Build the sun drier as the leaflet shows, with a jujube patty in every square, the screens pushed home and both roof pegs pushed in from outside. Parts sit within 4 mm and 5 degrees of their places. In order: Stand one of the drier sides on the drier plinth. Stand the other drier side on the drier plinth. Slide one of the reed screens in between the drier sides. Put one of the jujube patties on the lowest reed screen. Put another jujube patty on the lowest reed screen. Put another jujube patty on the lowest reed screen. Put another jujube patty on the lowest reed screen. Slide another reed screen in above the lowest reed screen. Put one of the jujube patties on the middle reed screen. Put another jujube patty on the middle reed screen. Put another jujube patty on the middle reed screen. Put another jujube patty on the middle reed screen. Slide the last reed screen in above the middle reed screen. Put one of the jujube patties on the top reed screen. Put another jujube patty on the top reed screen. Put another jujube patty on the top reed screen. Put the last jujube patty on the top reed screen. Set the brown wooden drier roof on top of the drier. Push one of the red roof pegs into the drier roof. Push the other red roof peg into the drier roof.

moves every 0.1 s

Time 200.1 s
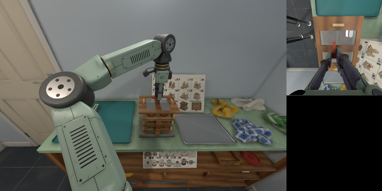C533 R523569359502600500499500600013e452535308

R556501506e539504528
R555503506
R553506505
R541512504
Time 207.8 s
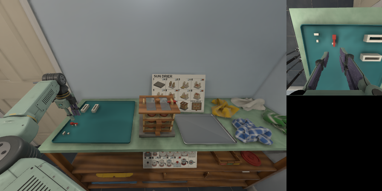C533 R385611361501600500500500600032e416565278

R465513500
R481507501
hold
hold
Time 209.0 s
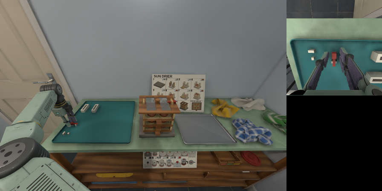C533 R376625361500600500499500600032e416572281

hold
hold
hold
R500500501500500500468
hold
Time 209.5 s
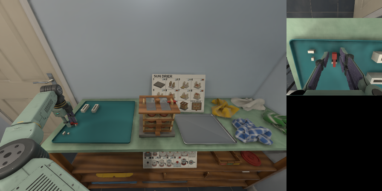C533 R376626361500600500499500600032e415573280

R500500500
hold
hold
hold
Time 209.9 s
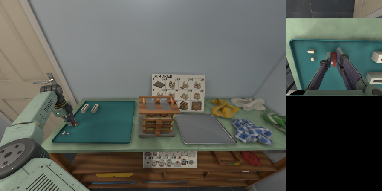C533 R376626361500600500499500600013e415573280

hold
hold
R500493500
R500479500
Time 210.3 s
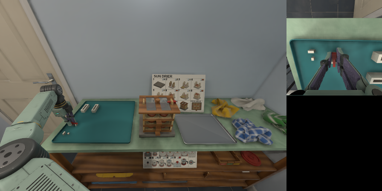C533 R376625361500600500499500600013e416572280

R510471500
R527472500
R540477500
R547478500
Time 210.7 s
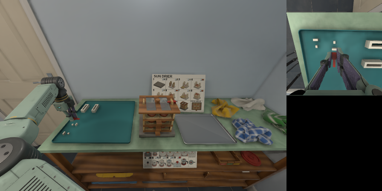C533 R383614361499600500499500600013e415566277

R551478500e498493490
R551480499500500500500e499492493
R552480500e501489496
R552480500
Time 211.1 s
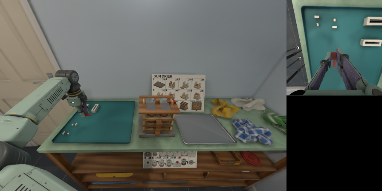C533 R408604361498600501499499600013e415561272

R552480500
R553479500
R552479500499500500500
R552479500
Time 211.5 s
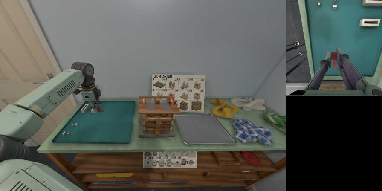C533 R430595361498600500499500600013e417555274

R552479500
R552480500
R552480500
R553479500500500500500e514487518
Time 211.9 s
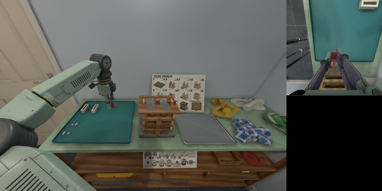C533 R452587361497600500499500600013e422548280

R552479500
R550480500
R550481500500500500500
R549482500
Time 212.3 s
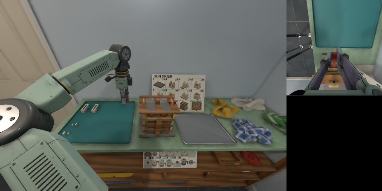C533 R475578361496600500499500600013e430541288

R538491500
R523505500
R509512500
hold
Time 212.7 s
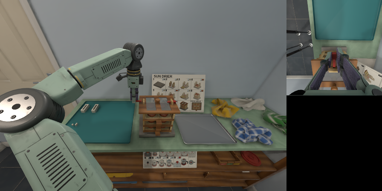C533 R486578361496600500499500600013e434539292

R500502500500500500500
hold
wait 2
R501501500
R502502501
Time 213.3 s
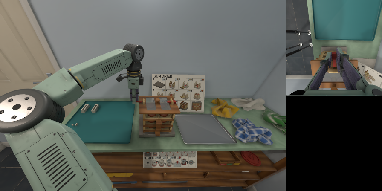C533 R486578361496600500499500600013e434539293

R503502501
R503501500
R504500499
R505500500
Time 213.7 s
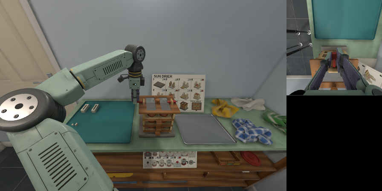C533 R487579361496600500499500600013e434539293

R506500500
R506500500
R507500500
R506500500
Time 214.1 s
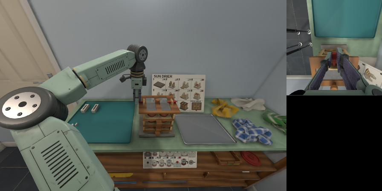C533 R490579361496600500499500600013e435539294

R504500500
hold
hold
hold
R499500500500500500510
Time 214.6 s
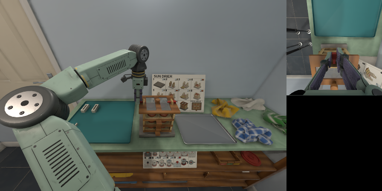C533 R491579361496600500499500600013e436539295

R500500500500500500509
R500500500
hold
R496500500500500499500
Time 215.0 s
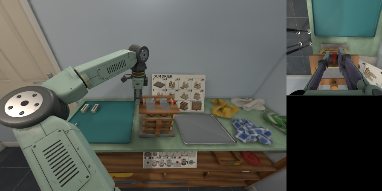C533 R491579361496600500499500600022e436539295

R490499500500500497500
R487498500500500496500e490509495
R487499501
R490500505
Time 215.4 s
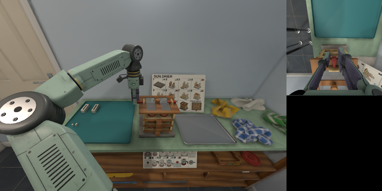C533 R486579361500600500499500600022e433542293

R495500511
R502500512
R507500507
R510500502
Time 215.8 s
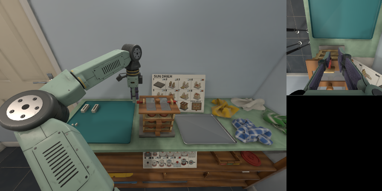C533 R486579365500600500499500600022e434542295

R511500500
R510500500
R508500500
hold
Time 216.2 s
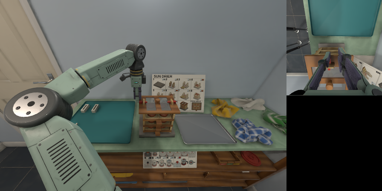C533 R491579365500600500499500600022e436541297

R502500500
R500500500
hold
hold
R494490500500500500538
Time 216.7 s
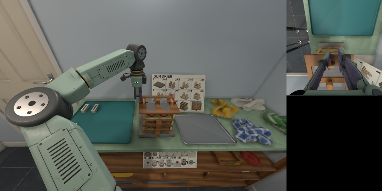C533 R491579365500600500499500600022e436541297

R488482498
R488481489
R491487477
R492493462
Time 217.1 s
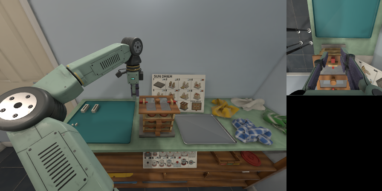C533 R486572361500600500499500600041e434538292

R492497451e478501465
R491499446e478504462
R492500447e480504461
R493499453e484504466
